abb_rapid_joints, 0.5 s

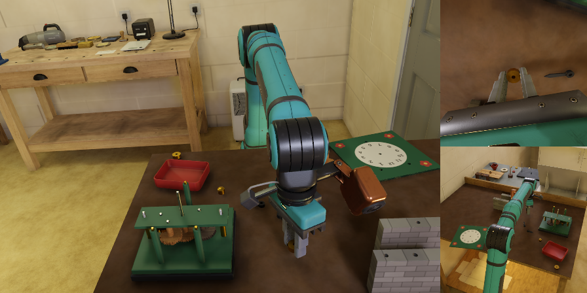R joints -12 21 75 0 84 -113, 853 164 940, 0 0 -100, -82 -57 0, 24. Base. Camera 1335 164 1453, -83 -21 -51, -19 98 -10
MoveAbsJ [-11.7,20.9,75.0,-0.1,83.8,-112.8], vmax, fine, tool0;
g_MoveTo 24.5;
Set_base [0.0,0.0,0.0];

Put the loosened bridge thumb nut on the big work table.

MoveAbsJ [-11.8,21.0,77.5,0.1,81.2,-109.9], vmax, fine, tool0;
g_MoveTo 36.5;
Set_base [-0.1,0.1,0.0];
